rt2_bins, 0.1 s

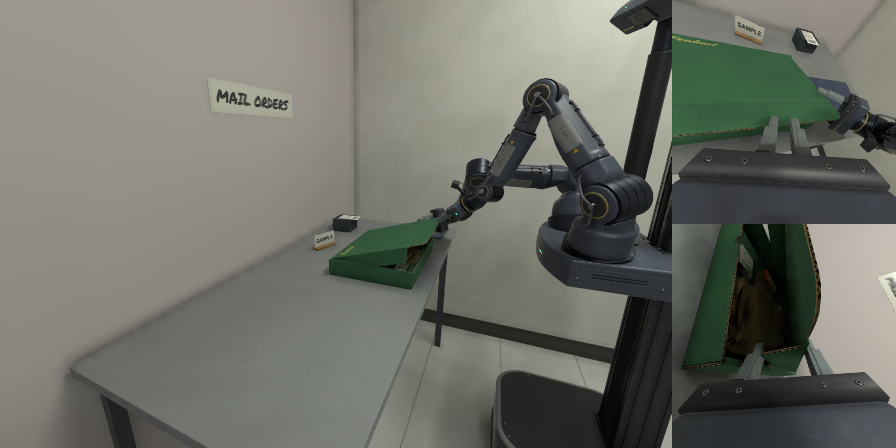R 614 -209 118, 68 71 -20, 28 0 96, 55. L 509 -41 207, 72 -40 -57, -28 -92 28, 17. Base. Camera 348 1212 520, 44 -86 -27, -89 -45 -2

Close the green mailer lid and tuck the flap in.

0 128 128 128 128 128 128 141 132 113 128 126 133 124 216 128 128 128
